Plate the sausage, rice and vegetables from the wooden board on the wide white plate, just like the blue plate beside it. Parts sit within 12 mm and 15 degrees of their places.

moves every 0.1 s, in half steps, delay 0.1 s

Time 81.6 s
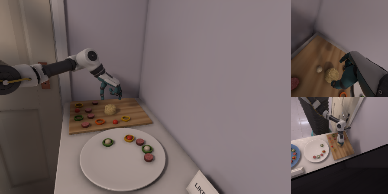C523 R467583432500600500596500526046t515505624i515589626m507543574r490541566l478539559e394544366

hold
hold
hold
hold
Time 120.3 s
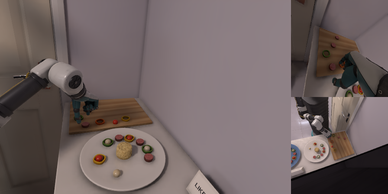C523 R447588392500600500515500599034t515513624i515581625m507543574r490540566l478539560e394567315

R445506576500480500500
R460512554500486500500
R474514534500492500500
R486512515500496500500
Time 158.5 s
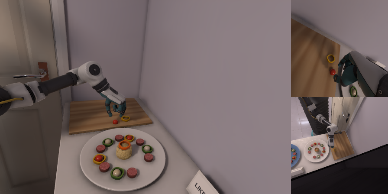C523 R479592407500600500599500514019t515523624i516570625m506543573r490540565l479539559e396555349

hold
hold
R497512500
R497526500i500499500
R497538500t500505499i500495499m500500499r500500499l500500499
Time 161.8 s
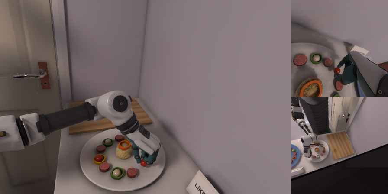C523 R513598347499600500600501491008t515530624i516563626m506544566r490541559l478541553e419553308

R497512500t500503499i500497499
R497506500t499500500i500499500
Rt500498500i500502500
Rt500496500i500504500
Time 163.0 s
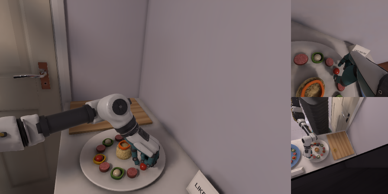C523 R513599348500600500600500491017t515524624i516569625m507543573r490540565l478540557e418554309

R477430564500490500500t500489500i499512500m500500501
R465450590500488500500l500499501
R460472608500488500500i500505500
R460486614500490500500
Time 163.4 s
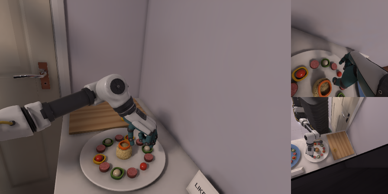C523 R508588360500600500600500497033t515514624i515581625m507543574r490540566l478539559e418553314

R460494614500490500500
R460496614500488500500l501500500
R460496611500488500500
R458496612500488500500
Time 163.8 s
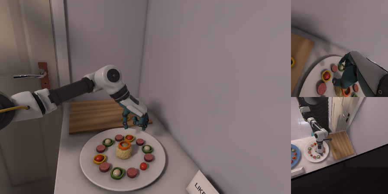C523 R501588382500600500600501505034t515513624i515581625m507543574r490540566l479539559e413553332

R458496612501488499500
R458498612501488499500
R461500607501490499500
R466504594500492500500
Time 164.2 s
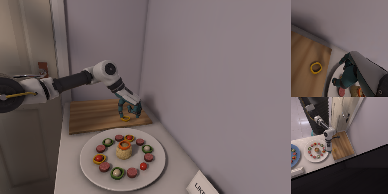C523 R494588404500600500599500512034t515513624i515581625m507543574r490540566l479539559e408548348

R473510569500492500500
R482514546
R489512521
R494508508501498499500
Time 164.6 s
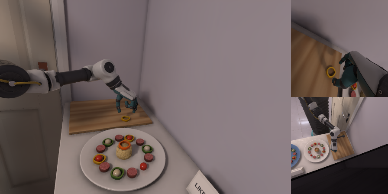C523 R490591417500600500599500517034t515513624i515581625m507543574r490540566l479539559e406542357

R496502501
R497502500
hold
hold
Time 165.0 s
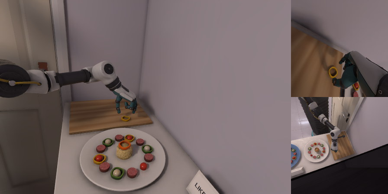C523 R489592417500600500598500517034t515513624i515581625m507543574r490540566l479539559e406542358

hold
R497510500
R496526498t500501500i500499500
R496538498t500505500i500495500m500500499r500500499l500500499
R497534500m499500500r500500501l500500501
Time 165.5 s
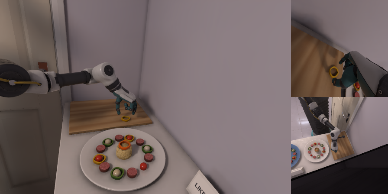C523 R489594417500600500598500517034t515513624i515581625m507543574r490540566l479539559e406542358

R497522500t500504500i500495500r500500501l500500501
R497508500t500504500i500496500m500500501
Ri500496500
Rt500503500i500496500
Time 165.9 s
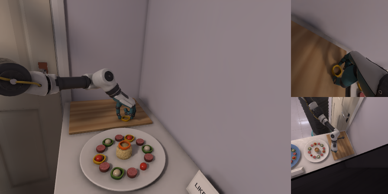C523 R489600417500600500598500517026t515518624i515575625m506543574r490540566l479539560e406541358

Rt500503500i500496500
Ri500497500m500500499r500500499l500500499
R497498500t500505499i501496499m500500497r500500497l500500497
hold
Rt500506499i500494499m500500497r500500497l501500497
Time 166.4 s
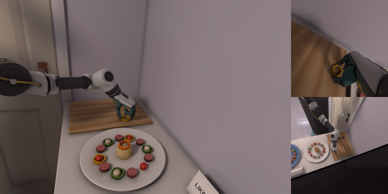C523 R489600417500600500598500517022t515520624i515573625m506543573r490540565l479539559e406541359

Rm500500497r500500497
R496490498m500500497r500500497l500500498
R497482500m500500497r500501498l500501498
R502464490500502500500
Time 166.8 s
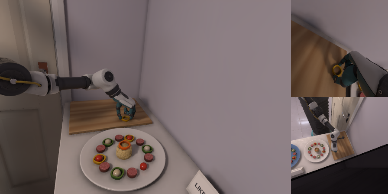C523 R489600417500600500598500517021t515521624i515572625m506543569r491540561l479539555e406541359

R507442475500506500500
R514436447500510500500m500501499r499501499
R523448421500512500500
R530468398499512501500
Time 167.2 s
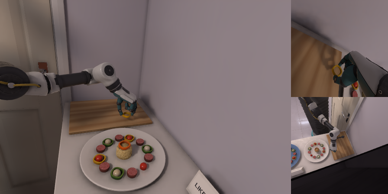C523 R491591413500600500599500514021t515521624i515572625m506544567r490541560l479540554e406544355

R536482390500512500500
R536492387500512500500
R536496387500512500500
R535496389499512501500
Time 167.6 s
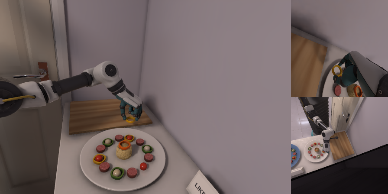C523 R498588393500600500600500506022t515521624i515572625m506544566r490541560l479540554e410551342

R533494390499512501500
R533494390499514499500
R535496389499514499500
R535504389500514500500
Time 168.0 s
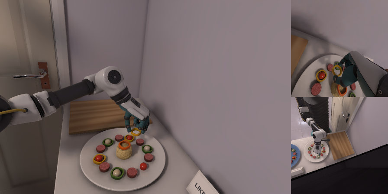C523 R505588372500600500600500498022t515521624i515572625m506544566r490541560l479540554e415554327

R533514393500512500500
R528530411500510500500
R519546437500508500500
R508550466500506500500
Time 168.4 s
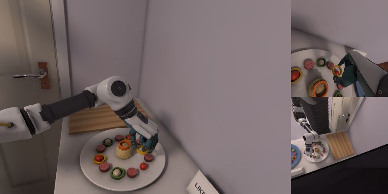C523 R512591352500600500599500490022t515521624i515572625m506544566r490541560l479540554e419553311

R501542486
R497528497
R497518500
R499510501t500503500i500498500
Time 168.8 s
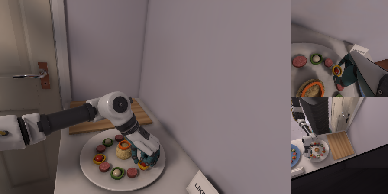C523 R513599347500600500599500487022t515521624i515572625m506544566r490541560l479540554e418554310

R499504501t500501500i500499500
Rt500498500i500502500
Rt500496500i500503500
Ri500503500
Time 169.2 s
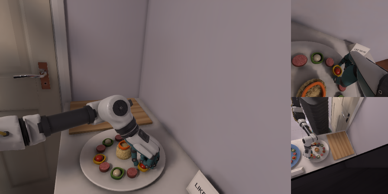C523 R513602348500600500599500487024t515519624i514573625m506544566r490541560l479540554e418554310

Rt500498500m500500501r500500501l500500501
Ri500502500m500499504r500499503l500500502
R497494500m500500505r500498503l500500503
R497486500m500500505r500499503l500500502
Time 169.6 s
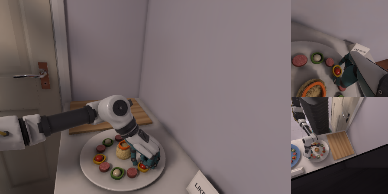C523 R513601348500600500599500487028t515517624i514576625m506543569r490540562l478540556e418554310

R499470499m500500504r500500502l500500502
R497438497500494500500r500500502
R496408498500488500500t500494500i500506500r500500502
R492384497500482500500t500488500i500511500l500499501
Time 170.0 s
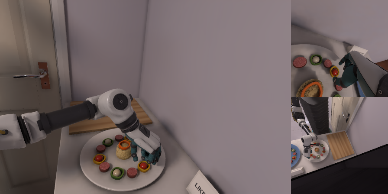C523 R513592347500600500600500491030t515516624i514578625m506543574r490540565l478540558e420552307

R486374496500480500500t500490500r500501501
R479370492500478500500
R467380487500478500500l501500501
R446408476500478500500
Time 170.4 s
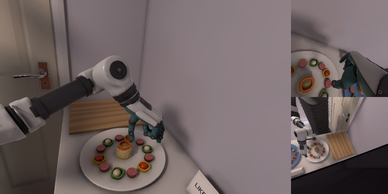C523 R511572346500600500600500502044t515506624i514588625m506543574r490540566l478539559e424548300

R428440470500480500500
R427472472500484503500
R440488478500488503500
R462496488
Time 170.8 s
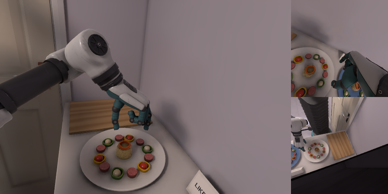C523 R499562341501600500599499515045t515505624i514588625m506543574r490540566l479539560e426538278

R478498496
R490498501501498501500
R496498501
R497498500
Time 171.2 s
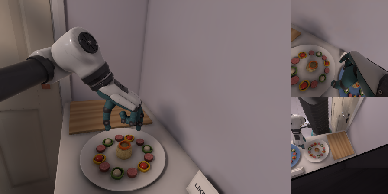C523 R495562340500600500599500517045t515505624i514588625m506543574r490540566l479539560e427528268

hold
hold
hold
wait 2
R498498504
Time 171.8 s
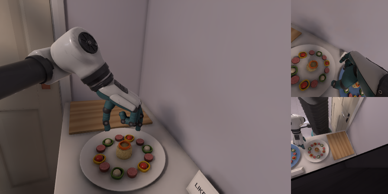C523 R495562340500600500599500517045t515505624i514588625m506543574r490540566l479539560e428526266

R500498506
hold
hold
hold
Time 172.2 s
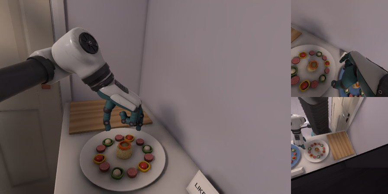C523 R495562340500600500599500517045t515505624i514588625m506543574r490540566l479539560e427528268

hold
hold
hold
hold
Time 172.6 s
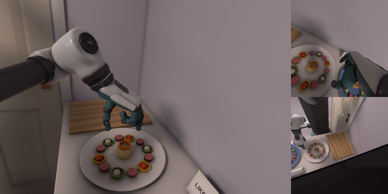C523 R495562340500600500599500517045t515505624i514588625m506543574r490540566l479539560e427528268

hold
hold
hold
hold
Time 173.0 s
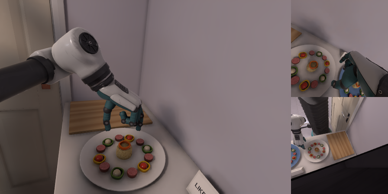C523 R495562340500600500599500517045t515505624i514588625m506543574r490540566l479539560e427528268

done
